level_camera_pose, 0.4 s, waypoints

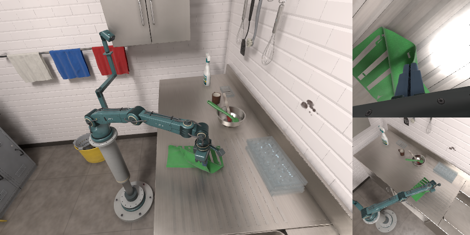R 93 688 498, 10 100 1, -40 5 -91, 1. Camera 1647, -4 62 78, 100 7 0
R523672374510600501460505409001

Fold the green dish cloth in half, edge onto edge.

R534671392517598499441510420002
